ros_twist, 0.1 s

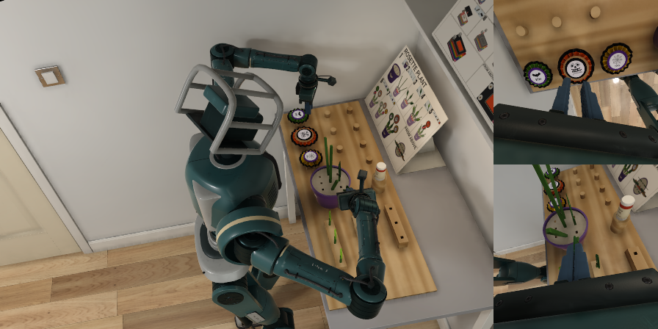R 391 30 216, 4 78 -63, 100 -5 0, 0. L 353 452 201, 0 0 -100, -43 -90 0, 18. Base. Camera 49 -960 1609, 2 65 -76, 98 -15 -10

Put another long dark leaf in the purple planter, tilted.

right_twist: {linear: {x: -0.003, y: 0.016, z: -0.013}, angular: {x: 0.03, y: -0.01, z: -0.04}}
right_gripper: {position: 0.000}
left_twist: {linear: {x: 0.000, y: 0.000, z: 0.000}, angular: {x: 0.00, y: 0.00, z: 0.00}}
left_gripper: {position: 0.018}
cmd_vel: {linear: {x: 0.000, y: 0.000}, angular: {z: 0.00}}
